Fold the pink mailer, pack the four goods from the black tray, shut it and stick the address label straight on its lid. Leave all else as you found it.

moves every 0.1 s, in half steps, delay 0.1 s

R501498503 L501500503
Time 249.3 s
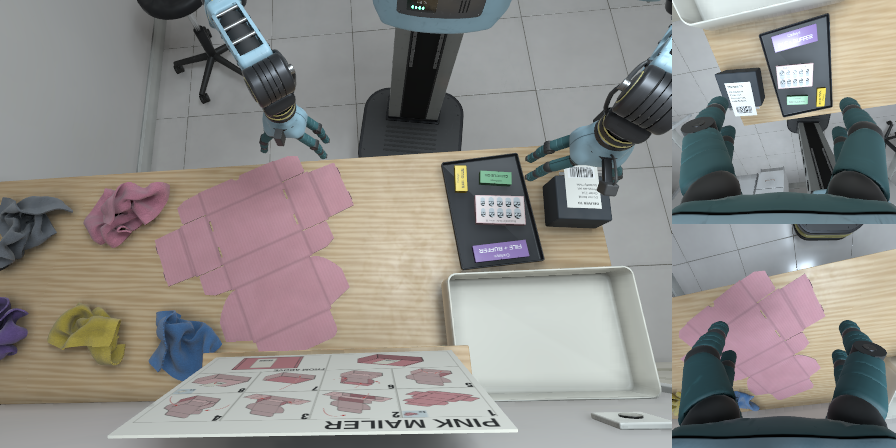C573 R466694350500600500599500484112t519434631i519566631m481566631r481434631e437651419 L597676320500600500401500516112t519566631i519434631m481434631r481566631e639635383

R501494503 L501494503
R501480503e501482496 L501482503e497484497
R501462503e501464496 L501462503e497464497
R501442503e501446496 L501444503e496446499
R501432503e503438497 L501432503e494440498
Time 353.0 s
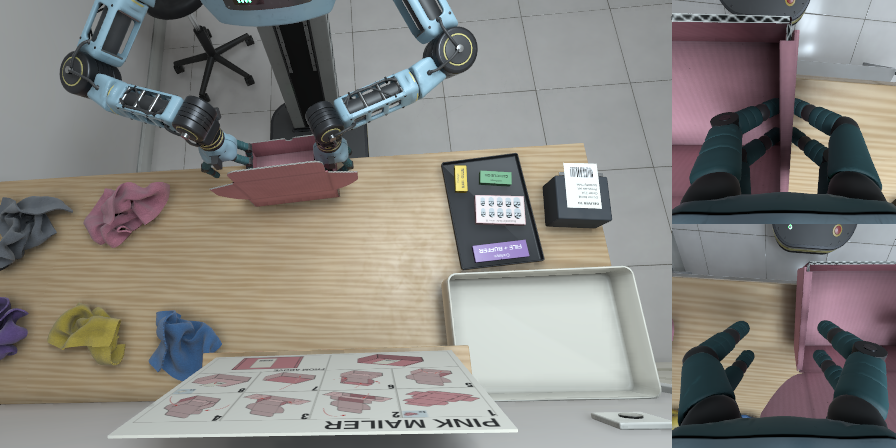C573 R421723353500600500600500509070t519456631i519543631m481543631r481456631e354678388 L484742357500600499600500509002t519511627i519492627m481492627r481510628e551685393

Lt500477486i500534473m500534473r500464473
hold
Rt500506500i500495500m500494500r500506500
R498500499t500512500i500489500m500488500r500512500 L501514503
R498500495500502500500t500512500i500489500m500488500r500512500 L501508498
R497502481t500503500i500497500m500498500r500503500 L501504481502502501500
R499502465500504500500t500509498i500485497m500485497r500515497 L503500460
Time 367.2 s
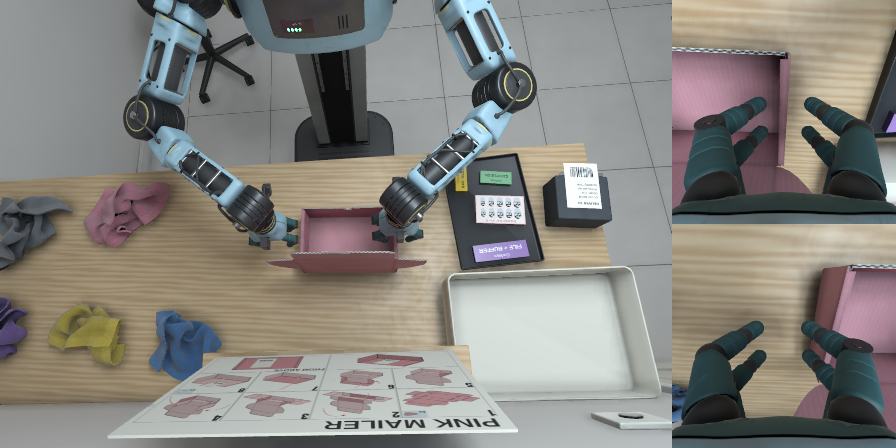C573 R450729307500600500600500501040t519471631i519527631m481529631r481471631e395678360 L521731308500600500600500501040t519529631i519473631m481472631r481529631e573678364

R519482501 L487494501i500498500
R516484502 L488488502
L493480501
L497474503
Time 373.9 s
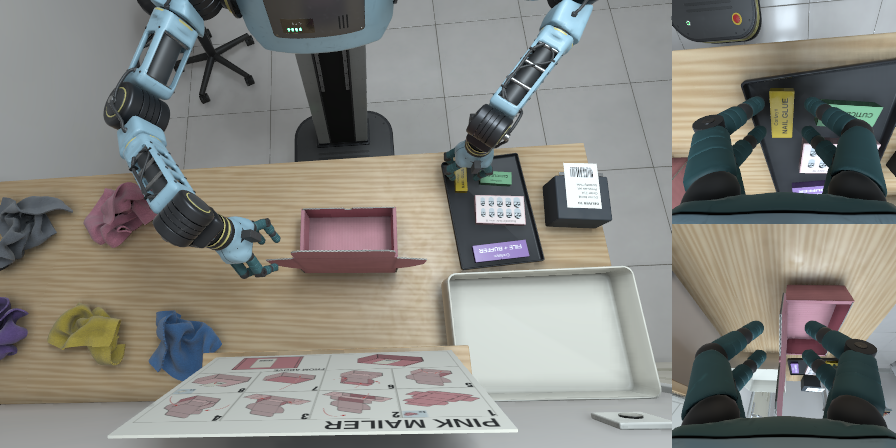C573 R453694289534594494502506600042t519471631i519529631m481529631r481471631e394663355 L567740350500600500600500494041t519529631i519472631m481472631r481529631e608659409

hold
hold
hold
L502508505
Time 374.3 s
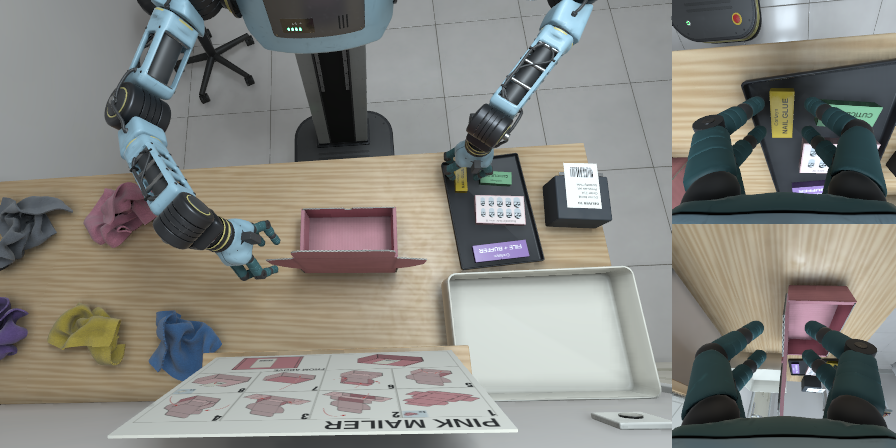C573 R453694289534594493502507600042t519471631i519529631m481529631r481471631e395663355 L567740350500600500600500494041t519529631i519472631m481472631r481529631e608659409

L503516508
L503528508
L502536505
L499530504
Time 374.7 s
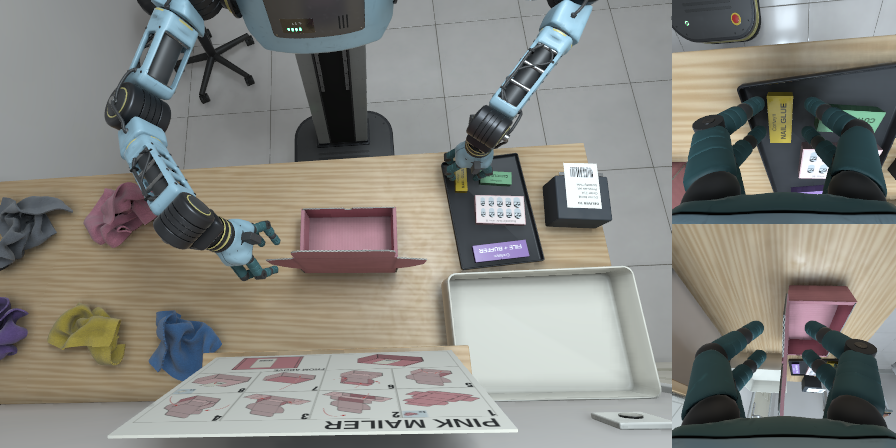C573 R453695289534594493503507600042t519471631i519529631m481529631r481471631e394663355 L568744351500600500600500494041t519529631i519472631m481472631r481529631e608660409

hold
hold
L499500502
hold
hold
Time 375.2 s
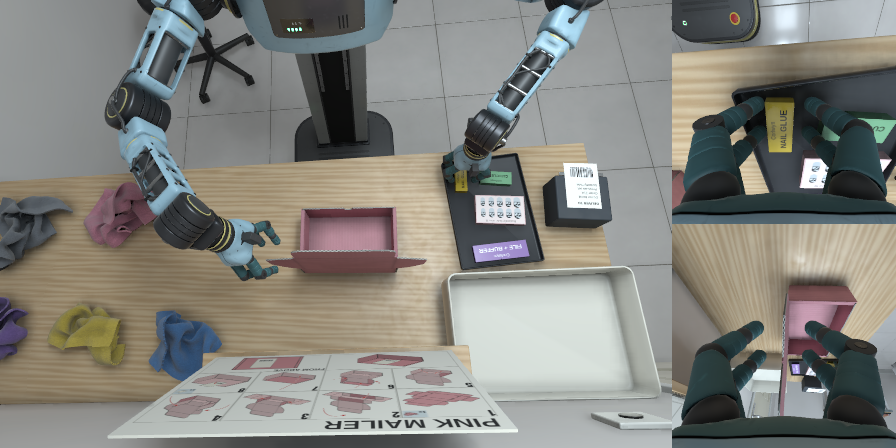C573 R453695289534594493503507600042t519471631i519529631m481529631r481471631e394663355 L568746351500600500600500494041t519529631i519472631m481472631r481529631e608661409

L497498501t500496500i500505500m500505500r500495500
L496498500
L493498501t500496500m500505500r500495500
Lt500496500i500505500m500505500r500495500
Lt500496500i500505500m500505500r500495500
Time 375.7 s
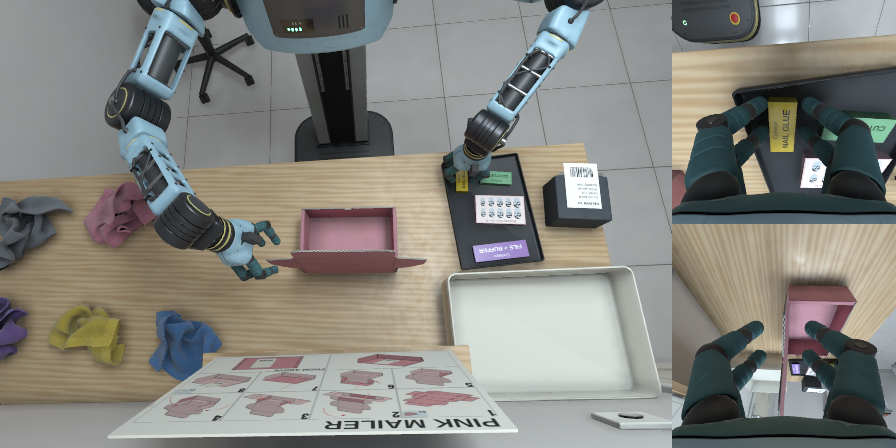C573 R453695289534594493503507600042t519471631i519529631m481529631r481471631e394663355 L567746351500600500600500494033t519525631i519476631m481476631r481525631e608661409

L497496503t500496500i500505500m500505500r500495500
L497474501t500501500i500501500m500501500r500499500
L493444497t500495498i500509497m500509497r500491497
L479406483t500489497i500517494m500517494r500483494
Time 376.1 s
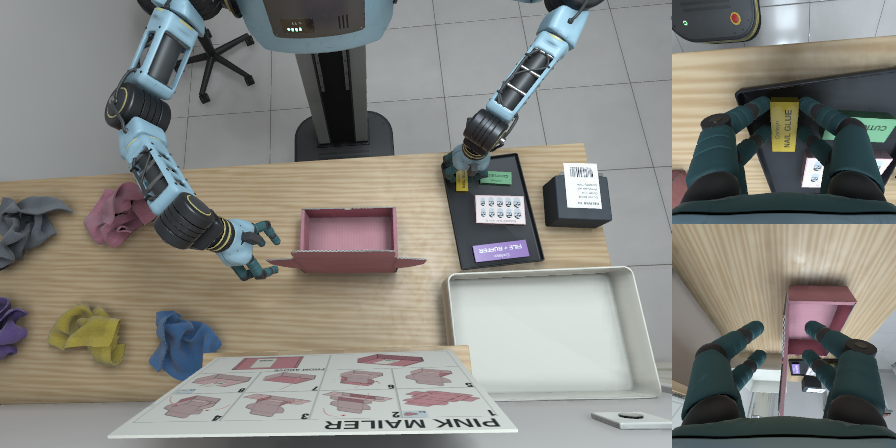C573 R453695289534594493503507600042t519471631i519529631m481529631r481471631e394663355 L567746351500600500600500494028t519522631i519479631m481478631r481522631e608661409

L460386465t500485495i500523491m500523491r500477491
L440390430i500521491m500522491
L424412398i500521491e461554389
L412444372500498500500e438564359
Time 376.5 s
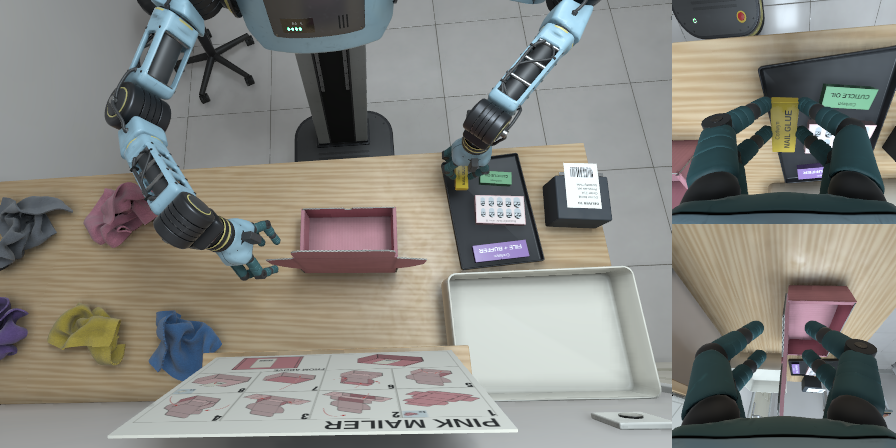C573 R453694289534594493503507600042t519471631i519529631m481529631r481471631e394663355 L562730346500600500600500495024t519521630i519481631m481480631r481520631e607660406

L398470362
L380488376
L357498401498498499500
L337502432
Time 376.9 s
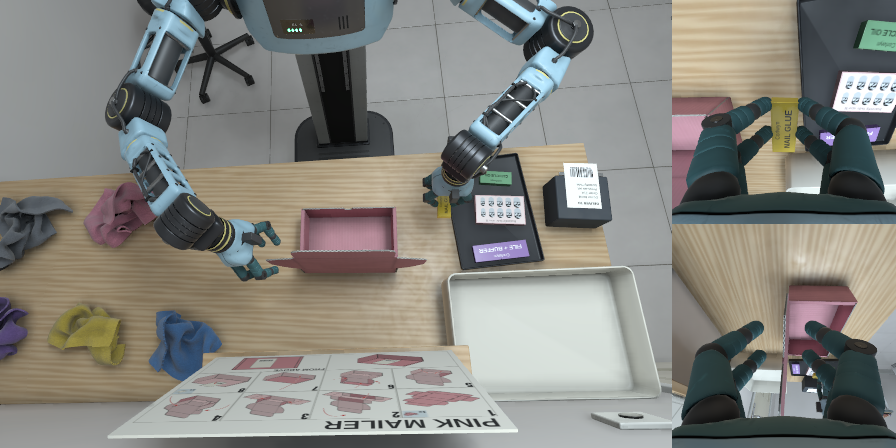C573 R453695288534594493503507600042t519471631i519529631m481529631r481471631e394664355 L547723325500600501600500495024t519521630i519481631m481480631r481520631e596670383

L325504453
L320504466498498499500
L320504471
L327504474497498501500
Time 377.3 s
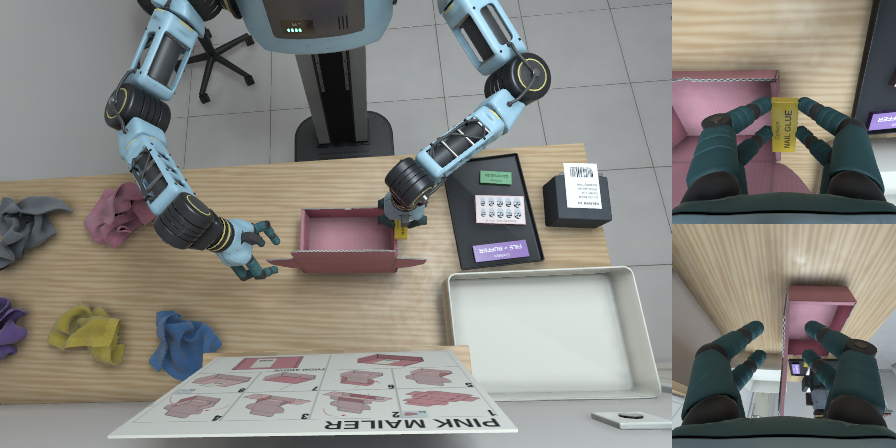C573 R452695289534594493503507600042t519471631i519529631m481529631r481471631e394664355 L520723314500600501600500496024t519521630i519481631m481480631r481520631e576676365

L339504476
L363504481
L391502486e402486476
L431502494
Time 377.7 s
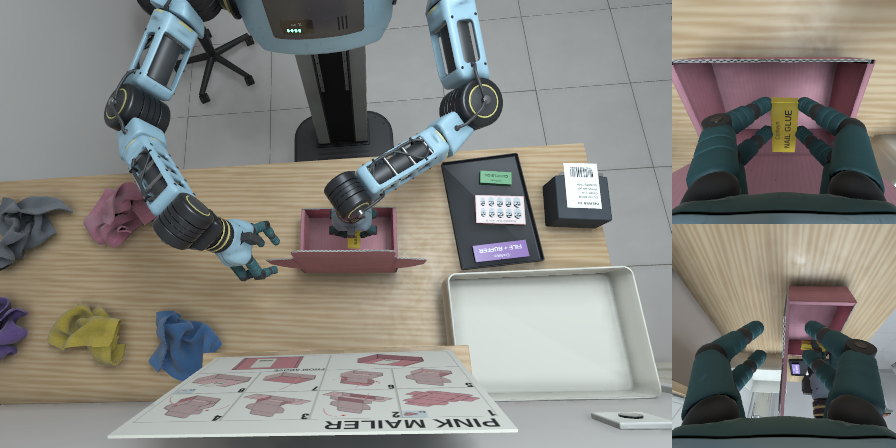C573 R452695288534594493503507600042t519471631i519529631m481529631r481471631e394664355 L491724310501600501600499497024t519521630i519481631m481480631r481520631e550676355

hold
hold
hold
hold
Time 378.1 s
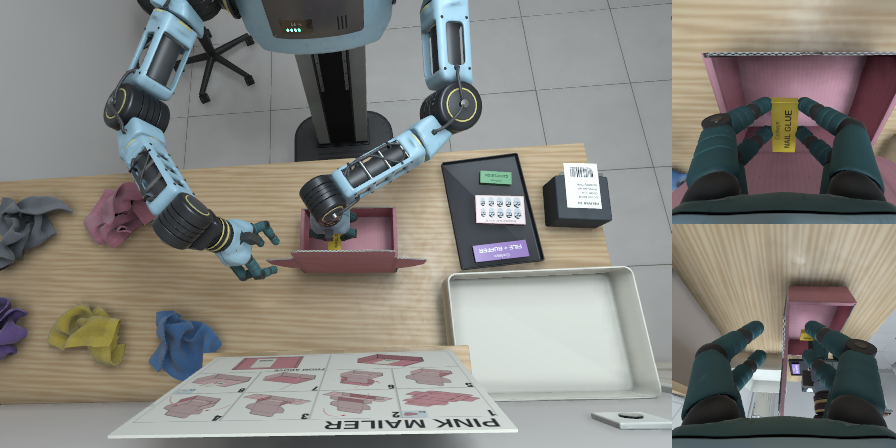C573 R452695289534594493503507600042t519471631i519529631m481529631r481471631e394663355 L485725309500600500600500497024t519521630i519481631m481480631r481520631e546675355

hold
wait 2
L504498501
hold
hold
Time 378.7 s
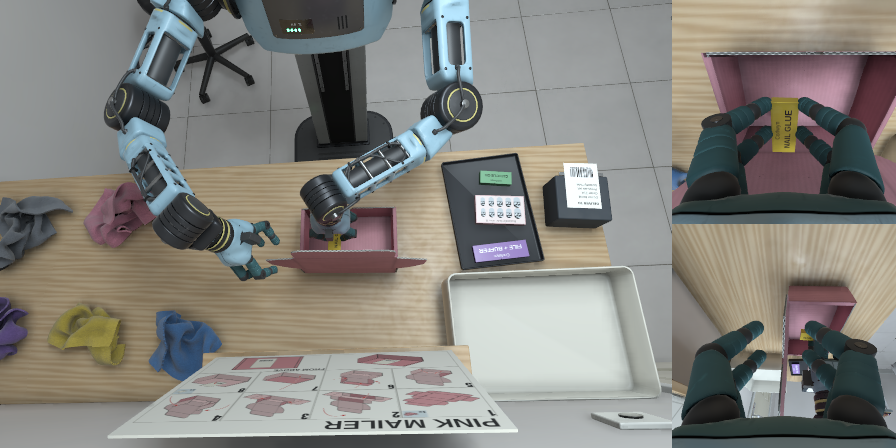C573 R452695289534594493503507600042t519471631i519529631m481529631r481471631e394664355 L485725309500600500600500497024t519521630i519481631m481480631r481520631e546675355

L501498503
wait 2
L501518503
L502538501500498500500
L502560501
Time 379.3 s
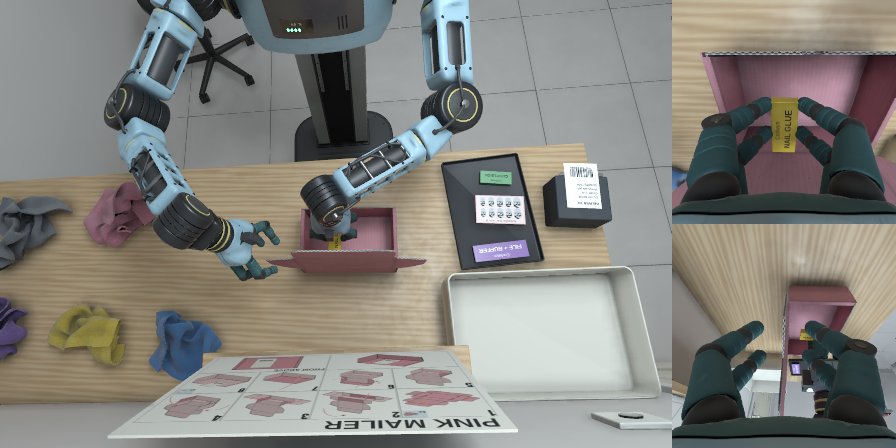C573 R452695289534594493503507600042t519471631i519529631m481529631r481471631e394663355 L485726309500600500600500497024t519521630i519481631m481480631r481520631e547675355

L502570501
L501576503
L501574503
L501568503
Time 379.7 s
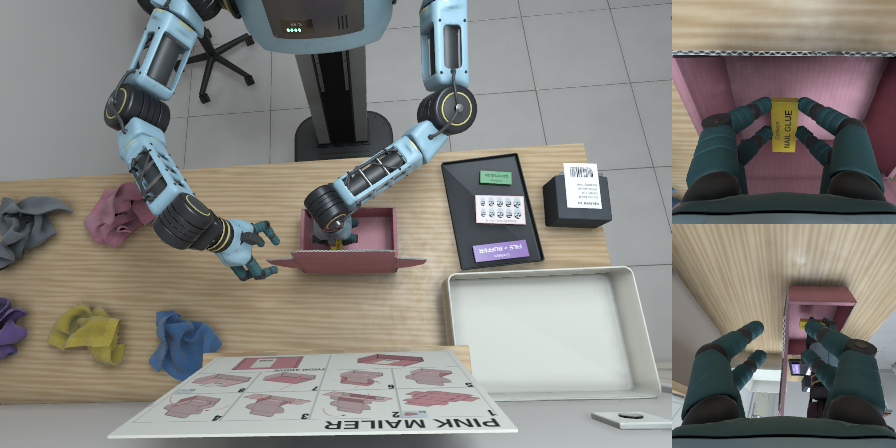C573 R452695289534594493503507600042t519471631i519529631m481529631r481471631e394663355 L485739309500600501600500498024t519521630i519481631m481480631r481520631e545680357

L503556503
L503536503
hold
hold
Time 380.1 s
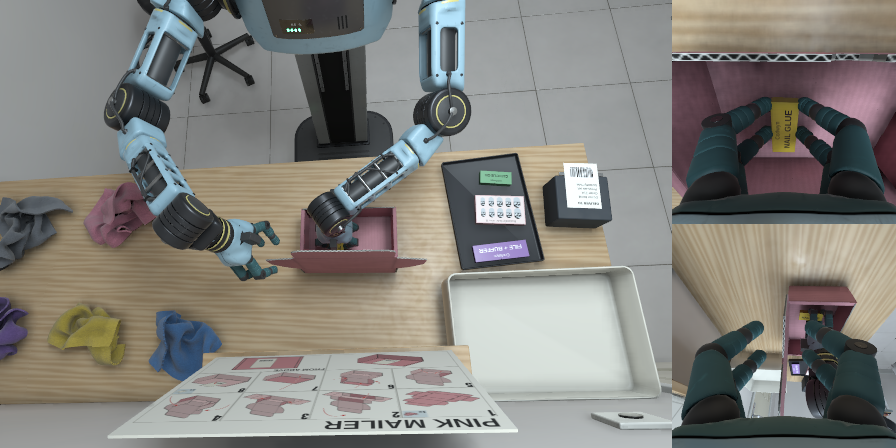C573 R452695289534594493503507600042t519471631i519529631m481529631r481471631e394663355 L485746309500600500600500498024t519521630i519481631m481480631r481520631e544683358

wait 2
Lt500494498i500511496m500511496r500489496
Lt500501500i500501500m500501500r500501500
Lt500502500i500498500m500498500r500502500
Lt500504500i500496500m500496500r500504500
Lt500508500i500490500m500490500r500508500
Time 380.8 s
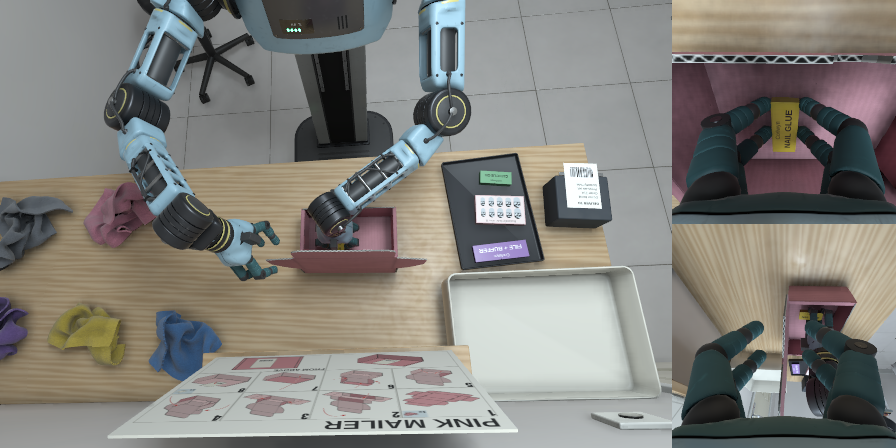C573 R452695289534594493503507600042t519471631i519529631m481529631r481471631e394664355 L485746309500600500600500498028t519523630i519479631m481479631r481523631e544683358

Lt500509500i500490500m500490500r500508500
Lt500505500i500493500m500493500r500506500
Lt500501501m500497500
L501492503r500501500
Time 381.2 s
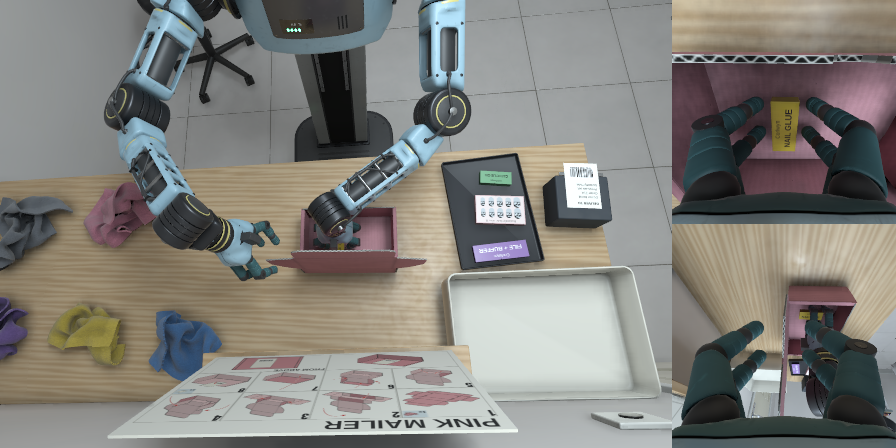C573 R452695289534594493503507600042t519471631i519529631m481529631r481471631e394664355 L485746309500600500600500498045t519531630i519470631m481470631r481530631e544683358

L501482503
L501456503
L501422503
L511388504500496500500
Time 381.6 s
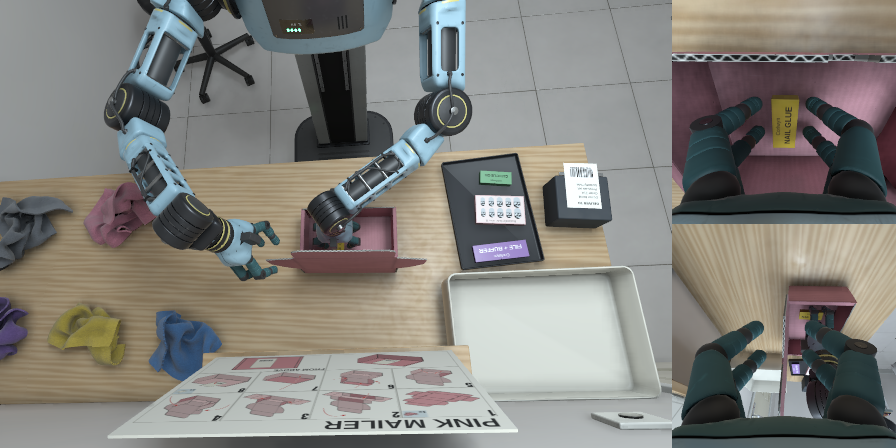C573 R452695289534594493503507600042t519471631i519529631m481529631r481471631e394664355 L485743309500600500600500498044t519530631i519470631m481470631r481530631e545681357

L530364506500490500500e537450483
L566378512500476500500
R501498503 L612416517501458498500
L650460524503444499500
